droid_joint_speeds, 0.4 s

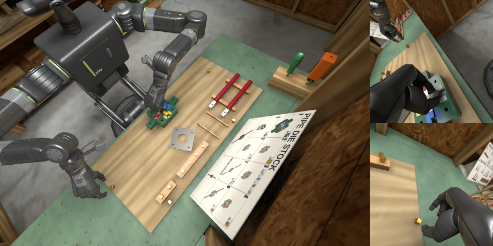R joints 135 68 -121 118 -116 80 -96, 504 -367 87, 0 0 -100, 83 -56 0, 22, tips 15 22 125, 15 73 126, 6 44 74, -10 41 66, -22 39 60. L joints 92 35 -74 113 94 -67 -13, 416 7 62, 0 2 -100, -1 100 2, 3, tips 15 -32 124, 16 -56 126, 6 -45 63, -10 -43 56, -22 -42 51. Torso joints 166. Base. Camera 819 -164 742, -33 25 -91, 76 64 -10

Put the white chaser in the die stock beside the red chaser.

[0.00, 0.00, 0.00, 0.00, 0.00, 0.00, 0.00, 0.78, 0.000, 0.000, 0.000, 0.000, 0.000, 0.000, 0.000, 0.000, 0.000, 0.000, 0.000, 0.000, 0.000, 0.000, 0.000, 0.06, 0.06, 0.08, 0.01, 0.09, -0.06, 0.02, 0.92, -0.001, 0.010, 0.000, -0.003, -0.014, 0.001, 0.000, 0.000, 0.000, 0.000, 0.000, 0.000, 0.000, 0.000, 0.000, 0.000, 0.000, 0.000, 0.000]
